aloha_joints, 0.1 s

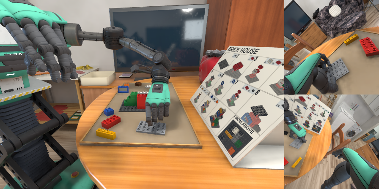R joints 99 50 -71 122 -117 93 -112, 498 -117 240, 0 0 -100, 100 -1 0, 96, tips 15 -12 123, 21 106 124, 4 107 126, -13 107 122, -28 104 102. L joints 97 31 -106 60 134 -53 -69, 625 111 28, 0 -3 -100, -18 98 -3, 22, tips 16 -21 106, 17 -73 108, 6 -43 74, -10 -40 66, -22 -39 59. Torso joints 188. Base. Camera 778 -288 287, -40 85 -34, 91 42 -3
[1.697, 0.538, -1.847, 1.042, 2.337, -0.923, -1.205, 0.23, 0.016, -0.021, 0.106, 0.017, -0.073, 0.108, 0.006, -0.043, 0.074, -0.010, -0.040, 0.066, -0.022, -0.039, 0.059, 1.732, 0.865, -1.235, 2.132, -2.036, 1.625, -1.955, 1.00, 0.015, -0.012, 0.123, 0.021, 0.106, 0.124, 0.004, 0.107, 0.126, -0.013, 0.107, 0.122, -0.028, 0.104, 0.102, 0.188, 0.000, 0.000, 0.000]

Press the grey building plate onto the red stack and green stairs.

[1.684, 0.537, -1.844, 1.039, 2.333, -0.913, -1.212, 0.23, 0.017, -0.021, 0.106, 0.016, -0.073, 0.108, 0.006, -0.043, 0.074, -0.010, -0.041, 0.065, -0.021, -0.039, 0.059, 1.732, 0.866, -1.235, 2.132, -2.036, 1.624, -1.956, 1.00, 0.015, -0.012, 0.123, 0.021, 0.106, 0.124, 0.004, 0.107, 0.126, -0.013, 0.107, 0.122, -0.028, 0.104, 0.102, 0.188, 0.000, 0.000, -0.001]
